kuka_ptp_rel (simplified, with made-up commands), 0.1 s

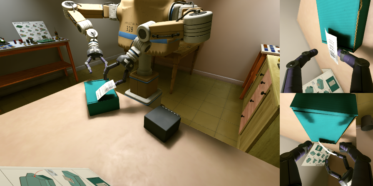R joints 96 39 -119 126 -21 -27 4, 389 -71 151, 39 60 -70, -87 48 -8, 66, tips 0 -42 146, 0 40 147. L joints 86 33 -99 124 -54 -50 134, 448 106 163, 65 -33 -68, -56 39 -73, 41, tips 0 29 146, 0 -28 146. Torso joints 546. Base. Camera 819 564 465, -67 -50 -54, -61 80 2

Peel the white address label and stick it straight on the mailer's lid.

R: PTP_REL {A1 -1.05, A2 0.99, A3 -0.35, A4 0.17, A5 1.57, A6 0.73, A7 -3.59}
R: GRIP(118.1)
R: SET_thumb({thumb_x 0.0, thumb_y -3.2, thumb_z 0.1})
R: SET_index({index_x 0.0, index_y 3.7, index_z 0.2})
L: PTP_REL {A1 0.43, A2 -5.26, A3 -0.32, A4 -1.32, A5 -5.89, A6 -1.25, A7 6.94}
L: GRIP(40.3)
L: SET_thumb({thumb_x 0.0, thumb_y 0.1, thumb_z -1.0})
